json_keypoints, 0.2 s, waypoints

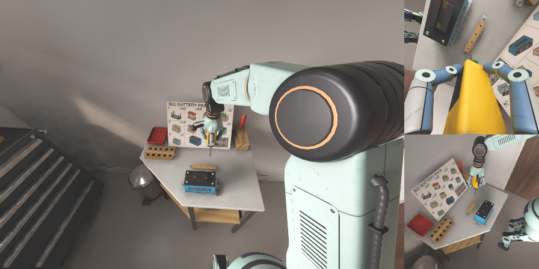R 483 200 253, 0 0 -100, 100 0 0, 41, tips 0 -26 146, 27 15 146, -25 14 146. Base. Camera 50 215 741, 69 5 -72, 7 -100 0
{"arm": {"points": [482.9, 199.8, 372.8, 452.6, 199.9, 252.7, 513.7, 199.7, 252.9], "thumb": [0.0, -26.2, 145.6], "index": [26.6, 15.2, 146.0], "middle": [-25.0, 14.3, 146.3]}, "base": [0.0, 0.0, 0.000]}

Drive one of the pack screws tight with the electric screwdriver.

{"arm": {"points": [447.3, 238.4, 373.5, 423.9, 239.0, 253.5, 470.1, 238.9, 253.4], "thumb": [0.0, -6.2, 136.6], "index": [-3.3, -0.3, 130.0], "middle": [6.0, 0.3, 129.3]}, "base": [0.1, 0.0, 0.000]}
